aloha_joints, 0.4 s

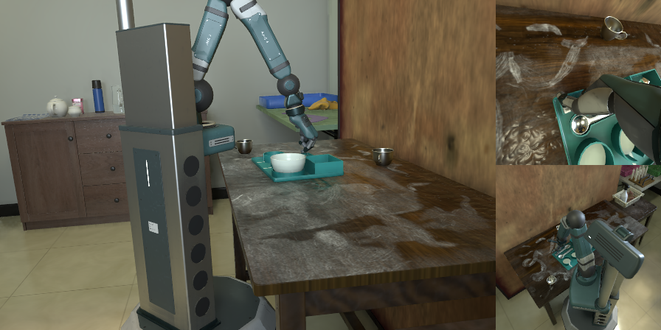R joints 48 14 140 12 46, 322 -235 31, 18 45 -88, 4 -89 -45, 0, tips 58 48 114, 20 49 122, 5 41 64. Torso joints 510. Base. Camera -892 -1047 315, 73 64 -22, 65 -76 -5
[0.831, 0.241, 2.449, 0.206, 0.800, 0.00, 0.058, 0.048, 0.114, 0.020, 0.049, 0.122, 0.005, 0.041, 0.064, 0.510, 0.000, 0.000, 0.000]

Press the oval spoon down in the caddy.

[0.830, 0.275, 2.451, 0.171, 0.803, 0.00, 0.058, 0.048, 0.114, 0.020, 0.049, 0.122, 0.005, 0.041, 0.064, 0.510, 0.000, 0.000, 0.000]
